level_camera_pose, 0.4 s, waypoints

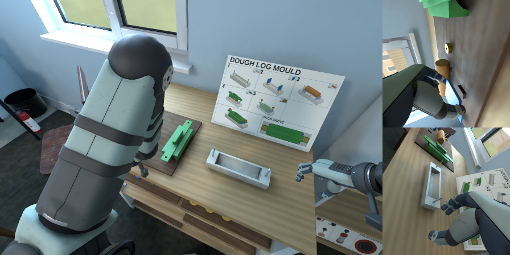R 320 442 197, 0 100 1, -56 -1 83, 44, tips 12 11 104, 20 67 105, 5 67 105, -9 34 56. L -232 525 404, -64 71 31, -42 1 -91, 33, tips 13 -7 104, 12 -69 105, 6 -37 53, -9 -36 47. Base. Head 24 47. Camera 1400, 0 73 68, 100 0 0
R580611299500600501444499583044t500500500i500500500m500500500r500500500 L442631351436571531458501409033t500500500i500500500m500500500r500500500 B500500500 E500500

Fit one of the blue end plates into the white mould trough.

R580611299500600500445499583044t500499500r500500499 L447616349445580525460501408018t500488499i501512499m500500501r500500501 E498501
